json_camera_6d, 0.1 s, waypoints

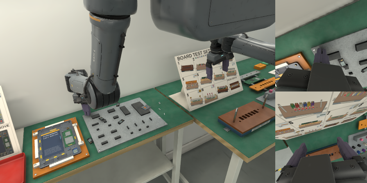R 416 -97 958, 23 79 57, 87 -43 24, 94. L -266 112 980, 6 87 49, 99 0 -11, 3. Base. Camera 587, -6 -87 -49
{"right": {"position": [0.416, -0.097, 0.958], "rotation": [-0.427, -0.439, 0.790, 0.873, -0.426, 0.235], "gripper": 0.094}, "left": {"position": [-0.266, 0.112, 0.980], "rotation": [0.090, -0.498, 0.863, 0.994, -0.005, -0.106], "gripper": 0.003}, "base": [0.000, 0.000, 0.000]}

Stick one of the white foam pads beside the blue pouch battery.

{"right": {"position": [0.416, -0.098, 0.958], "rotation": [-0.422, -0.442, 0.792, 0.877, -0.421, 0.232], "gripper": 0.094}, "left": {"position": [-0.268, 0.099, 0.973], "rotation": [0.074, -0.501, 0.862, 0.996, -0.012, -0.093], "gripper": 0.006}, "base": [0.001, 0.000, 0.000]}
